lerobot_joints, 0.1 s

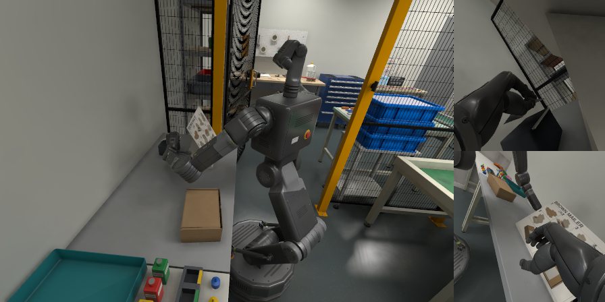R joints 97 50 -129 98 -10 41 73, 393 -125 930, -4 37 -93, -9 92 37, 40, tips 15 19 125, 21 74 125, 4 74 125, -12 75 122, -28 77 109. L joints 31 41 -44 67 13 34 38, 609 234 923, 74 -52 -44, -36 25 -90, 0, tips 14 -40 124, 23 -49 125, 6 -52 125, -10 -43 56, -22 -42 51. Torso joints 345. Base. Camera -482 803 1523, 63 -59 -49, -66 -75 5
{"right_j1.pos": 97.3, "right_j2.pos": 49.6, "right_j3.pos": -128.5, "right_j4.pos": 97.8, "right_j5.pos": -10.5, "right_j6.pos": 41.1, "right_j7.pos": 73.2, "right_grip.pos": 41, "right_thumb_x.pos": 15.0, "right_thumb_y.pos": 19.3, "right_thumb_z.pos": 124.5, "right_index_x.pos": 20.7, "right_index_y.pos": 73.8, "right_index_z.pos": 125.5, "right_middle_x.pos": 4.3, "right_middle_y.pos": 74.1, "right_middle_z.pos": 124.9, "right_ring_x.pos": -12.5, "right_ring_y.pos": 75.2, "right_ring_z.pos": 121.9, "right_little_x.pos": -27.7, "right_little_y.pos": 76.9, "right_little_z.pos": 109.0, "left_j1.pos": 30.7, "left_j2.pos": 41.0, "left_j3.pos": -43.9, "left_j4.pos": 67.5, "left_j5.pos": 13.2, "left_j6.pos": 34.5, "left_j7.pos": 37.8, "left_grip.pos": 0, "left_thumb_x.pos": 14.3, "left_thumb_y.pos": -39.9, "left_thumb_z.pos": 124.1, "left_index_x.pos": 23.2, "left_index_y.pos": -49.1, "left_index_z.pos": 125.4, "left_middle_x.pos": 6.3, "left_middle_y.pos": -52.2, "left_middle_z.pos": 124.5, "left_ring_x.pos": -10.3, "left_ring_y.pos": -43.0, "left_ring_z.pos": 55.7, "left_little_x.pos": -21.9, "left_little_y.pos": -41.7, "left_little_z.pos": 51.0, "t1.pos": 345.2, "forward.pos": 0.0, "left.pos": 0.0, "turn_left.pos": 0.0}

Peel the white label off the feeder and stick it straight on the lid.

{"right_j1.pos": 97.3, "right_j2.pos": 49.5, "right_j3.pos": -128.5, "right_j4.pos": 97.7, "right_j5.pos": -10.5, "right_j6.pos": 41.2, "right_j7.pos": 73.2, "right_grip.pos": 41, "right_thumb_x.pos": 15.0, "right_thumb_y.pos": 19.6, "right_thumb_z.pos": 124.6, "right_index_x.pos": 20.7, "right_index_y.pos": 73.2, "right_index_z.pos": 125.6, "right_middle_x.pos": 4.3, "right_middle_y.pos": 73.7, "right_middle_z.pos": 125.4, "right_ring_x.pos": -12.5, "right_ring_y.pos": 75.0, "right_ring_z.pos": 121.8, "right_little_x.pos": -27.7, "right_little_y.pos": 76.7, "right_little_z.pos": 109.0, "left_j1.pos": 33.4, "left_j2.pos": 44.0, "left_j3.pos": -44.6, "left_j4.pos": 70.3, "left_j5.pos": 13.4, "left_j6.pos": 32.0, "left_j7.pos": 41.1, "left_grip.pos": 0, "left_thumb_x.pos": 16.0, "left_thumb_y.pos": -53.2, "left_thumb_z.pos": 119.2, "left_index_x.pos": 21.5, "left_index_y.pos": -42.8, "left_index_z.pos": 123.2, "left_middle_x.pos": 5.7, "left_middle_y.pos": -46.3, "left_middle_z.pos": 121.3, "left_ring_x.pos": -10.6, "left_ring_y.pos": -43.4, "left_ring_z.pos": 55.5, "left_little_x.pos": -21.3, "left_little_y.pos": -40.9, "left_little_z.pos": 51.6, "t1.pos": 345.2, "forward.pos": 0.0, "left.pos": -0.1, "turn_left.pos": 0.0}
